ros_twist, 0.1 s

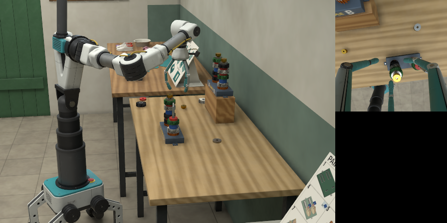R 404 -488 221, 0 0 -100, -90 -44 0, 85, tips 0 -49 199, 42 24 200, -42 24 199. Base. Camera -895 -2324 917, 52 78 -34, 83 -55 0

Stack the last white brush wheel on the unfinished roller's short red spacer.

twist: {linear: {x: 0.182, y: 0.162, z: -0.004}, angular: {x: 0.01, y: 0.02, z: 0.31}}
gripper: {position: 0.086}
thumb: {thumb_x: 0.000, thumb_y: 0.000, thumb_z: 0.000}
index: {index_x: 0.000, index_y: 0.000, index_z: 0.000}
middle: {middle_x: 0.000, middle_y: 0.000, middle_z: 0.000}
cmd_vel: {linear: {x: 0.000, y: 0.000}, angular: {z: 0.00}}
